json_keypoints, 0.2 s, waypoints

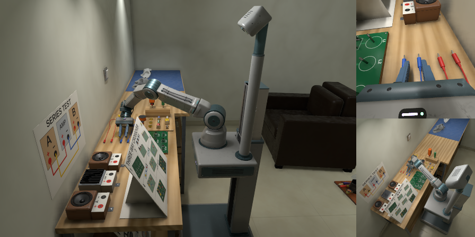R 605 -161 37, 4 82 -57, 100 -4 0, 28. Base. Camera 319 1203 779, -4 -91 -42, -100 4 1
{"arm": {"points": [600.5, -258.9, 105.6, 581.0, -159.8, 36.5, 628.7, -161.8, 36.6]}, "base": [0.0, 0.0, 0.000]}

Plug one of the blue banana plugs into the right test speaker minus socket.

{"arm": {"points": [602.8, -254.7, 103.9, 583.2, -156.0, 34.4, 630.8, -157.8, 34.8]}, "base": [0.0, 0.0, -0.001]}
